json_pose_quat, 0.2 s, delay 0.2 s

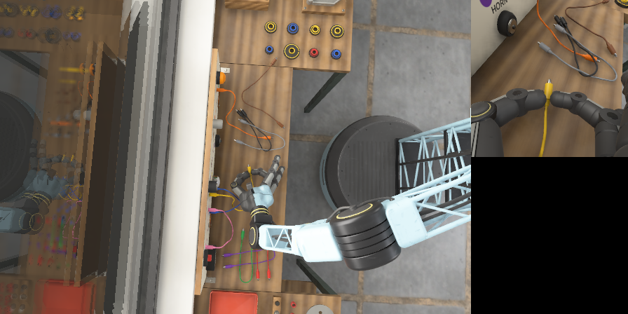R 732 45 39, 15 -76 -63, -95 -29 12, 4, tips 0 -17 158, 30 106 170, 0 11 161, -30 111 168. Base. Camera 793 118 1467, 0 -9 -100, -100 -3 1
{"arm": {"position": [0.732, 0.045, 0.039], "rotation": [0.298, 0.740, -0.518, 0.309], "gripper": 0.004, "thumb": [0.000, -0.017, 0.158], "index": [0.030, 0.106, 0.170], "middle": [0.000, 0.011, 0.161], "ring": [-0.030, 0.111, 0.168]}, "base": [0.000, 0.000, 0.000]}

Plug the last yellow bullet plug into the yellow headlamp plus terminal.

{"arm": {"position": [0.726, 0.049, 0.045], "rotation": [0.299, 0.739, -0.518, 0.309], "gripper": 0.000, "thumb": [0.000, -0.008, 0.153], "index": [0.030, 0.098, 0.175], "middle": [0.000, -0.005, 0.151], "ring": [-0.030, 0.101, 0.174]}}
